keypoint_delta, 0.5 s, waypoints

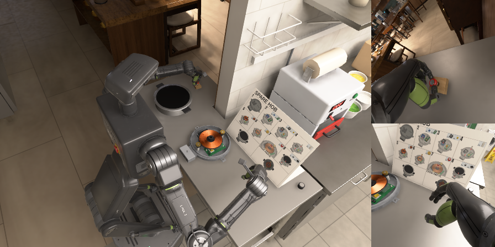R 308 1088 625, -28 88 37, 79 -1 61, 36, tips 15 21 125, 23 72 125, 7 73 125, -10 40 66, -22 39 59. L 99 1181 1350, 0 100 0, -48 0 -88, 8, tips 17 -30 107, 18 -62 108, 6 -45 63, -10 -42 56, -22 -42 51. Base. Camera 1205, 2 76 65, 100 -2 0

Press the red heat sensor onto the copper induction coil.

R500500500i500500500m500500500r500500500l501500500 L493453437504500509500500492t500497498i501505498m500501501r500500500l500500500 B500500500
